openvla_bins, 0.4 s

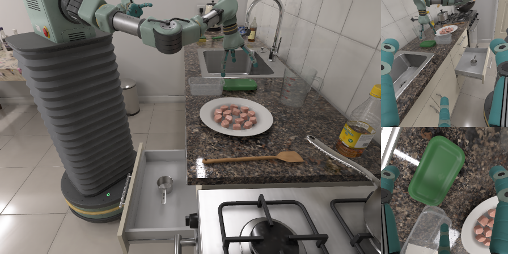R 210 -273 990, 29 77 57, 3 58 -81, 142, tips 0 -82 147, 71 41 147, -71 41 147. L -286 -647 1295, 52 62 -59, -80 12 -58, 142, tips 0 82 147, 71 -41 147, -71 -41 147. Camera 1377, 0 -82 -58

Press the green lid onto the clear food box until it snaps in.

144 141 140 126 107 158 255 128 128 128 128 128 128 128 128 128 128 128 128 128 128 128 255 128 128 128 128 128 128 128 128 128
